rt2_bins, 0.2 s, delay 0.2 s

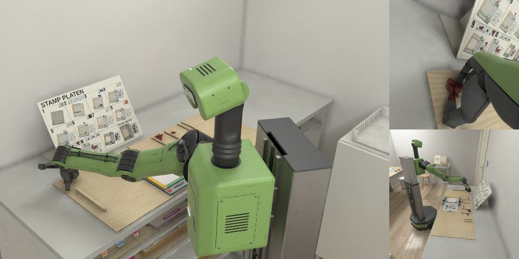R 469 -677 2, -1 0 -100, -9 -100 0, 24, tips 17 20 107, 16 74 107, 7 43 74, -10 40 66. Base. Camera 322 838 1067, -20 -85 -49, -98 22 2

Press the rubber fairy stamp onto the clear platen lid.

0 128 128 128 128 128 128 232 128 129 128 128 127 128 128 128 127 128 128 127 128 128 128
